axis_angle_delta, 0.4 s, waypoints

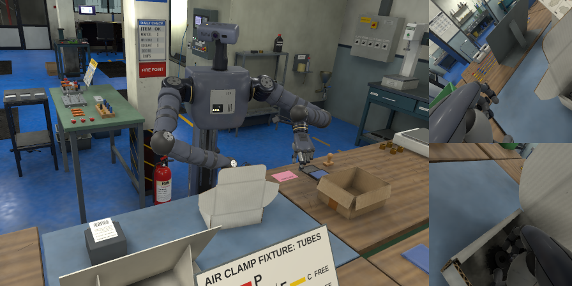R 450 7 7, -1 0 -100, 94 34 -1, 21, tips 16 22 106, 17 72 107, 6 44 74, -10 40 64, -22 40 59. L 496 198 244, 8 -2 -100, -97 25 -8, 40, tips 15 -9 116, 15 -84 116, 6 -43 74, -10 -40 66, -22 -39 59. Base. Camera 1481 -534 851, -85 32 -41, 32 94 6

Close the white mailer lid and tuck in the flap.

right position: 0.0 0.0 2.3; gripper: 2.4; thumb: 0.0 -0.2 0.0; index: 0.0 0.2 0.0; middle: 0.0 0.0 -0.1; ring: 0.0 0.0 0.2; little: 0.1 0.0 0.1
left gripper: 3.9; thumb: 0.0 0.0 -0.1; index: 0.0 0.0 0.0; middle: 0.0 0.0 0.0; ring: 0.0 0.0 0.0; little: 0.0 0.0 0.0
base: 0.0 0.0 0.0
